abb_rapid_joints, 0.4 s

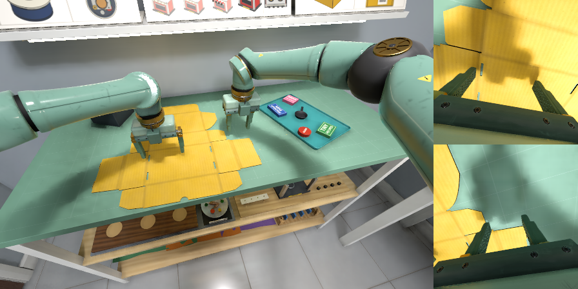R joints 113 20 -120 62 -93 87 -169, 634 -186 39, 0 0 -100, -1 -100 0, 59. L joints 103 17 -101 75 123 -97 87, 576 80 28, 0 0 -100, 0 -100 0, 110. Torso joints 250. Base. Head -11 46. Camera 184 -16 435, 68 -14 -72, -20 -98 0
T_ROB_R: MoveAbsJ [112.6,20.0,-119.7,61.5,-93.3,87.1,-169.5], vmax, fine, tool0;
T_ROB_R: g_MoveTo 59.5;
T_ROB_L: MoveAbsJ [103.2,16.9,-100.6,75.2,123.4,-96.7,87.3], vmax, fine, tool0;
T_ROB_L: g_MoveTo 110.0;
Set_torso [250.0];
Set_base [0.0,0.0,0.0];
Set_head [-11.4,45.8];

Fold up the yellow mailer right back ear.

T_ROB_R: MoveAbsJ [111.9,21.5,-119.7,64.9,-94.1,85.0,-167.0], vmax, fine, tool0;
T_ROB_L: MoveAbsJ [101.6,16.7,-100.8,74.7,121.5,-95.3,86.6], vmax, fine, tool0;
Set_base [0.1,0.0,0.0];
